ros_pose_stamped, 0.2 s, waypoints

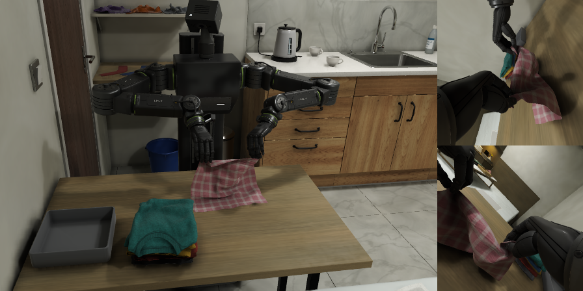R 512 -59 901, 31 6 -95, 93 20 32, 0, tips 13 42 101, 18 47 105, 3 46 104, -11 42 102, -24 45 92. L 506 110 901, 40 -1 -92, -46 86 -21, 0, tips 14 -39 102, 16 -50 106, 3 -44 104, -11 -41 102, -23 -43 92. Base. Camera 1656 -239 1489, -89 17 -42, 17 98 2
right_pose: {position: {x: 0.5124, y: -0.0585, z: 0.9010}, orientation: {x: 0.622, y: 0.767, z: 0.124, w: 0.101}}
right_gripper: {position: 0.0000}
right_thumb: {thumb_x: 0.0133, thumb_y: 0.0420, thumb_z: 0.1012}
right_index: {index_x: 0.0182, index_y: 0.0469, index_z: 0.1049}
right_middle: {middle_x: 0.0029, middle_y: 0.0460, middle_z: 0.1037}
right_ring: {ring_x: -0.0105, ring_y: 0.0422, ring_z: 0.1024}
right_little: {little_x: -0.0236, little_y: 0.0446, little_z: 0.0916}
left_pose: {position: {x: 0.5061, y: 0.1097, z: 0.9014}, orientation: {x: -0.258, y: 0.945, z: -0.059, w: 0.194}}
left_gripper: {position: 0.0000}
left_thumb: {thumb_x: 0.0138, thumb_y: -0.0392, thumb_z: 0.1024}
left_index: {index_x: 0.0161, index_y: -0.0495, index_z: 0.1058}
left_middle: {middle_x: 0.0035, middle_y: -0.0445, middle_z: 0.1038}
left_ring: {ring_x: -0.0107, ring_y: -0.0412, ring_z: 0.1024}
left_little: {little_x: -0.0234, little_y: -0.0427, little_z: 0.0922}
base: {forward: 0.0000, left: 0.0000, turn_left: 0.000}

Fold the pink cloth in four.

right_pose: {position: {x: 0.4939, y: -0.0591, z: 0.8848}, orientation: {x: 0.623, y: 0.769, z: 0.108, w: 0.090}}
right_thumb: {thumb_x: 0.0170, thumb_y: 0.0626, thumb_z: 0.0882}
right_index: {index_x: 0.0170, index_y: 0.0313, index_z: 0.0974}
right_middle: {middle_x: 0.0040, middle_y: 0.0405, middle_z: 0.1011}
right_ring: {ring_x: -0.0105, ring_y: 0.0421, ring_z: 0.1024}
left_pose: {position: {x: 0.4874, y: 0.1097, z: 0.8852}, orientation: {x: -0.252, y: 0.949, z: -0.062, w: 0.176}}
left_thumb: {thumb_x: 0.0167, thumb_y: -0.0629, thumb_z: 0.0883}
left_index: {index_x: 0.0166, index_y: -0.0298, index_z: 0.0972}
left_middle: {middle_x: 0.0039, middle_y: -0.0389, middle_z: 0.1010}
left_ring: {ring_x: -0.0107, ring_y: -0.0416, ring_z: 0.1024}
left_little: {little_x: -0.0234, little_y: -0.0431, little_z: 0.0922}
